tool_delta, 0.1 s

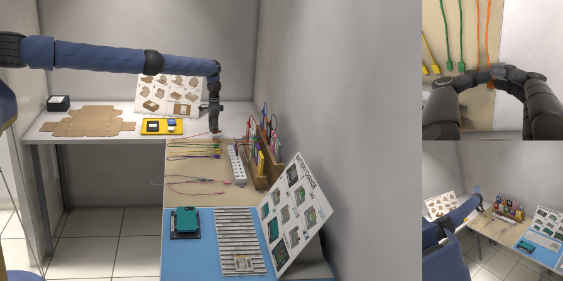R 42 962 2228, 3 100 4, -6 -4 100, 0, tips 0 -14 158, 15 3 159, -15 13 160. Base. Camera 1012, 1 42 91, 100 -3 0

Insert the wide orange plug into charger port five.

R501495478500496471500t500503498i500498499m500496499 B500500500
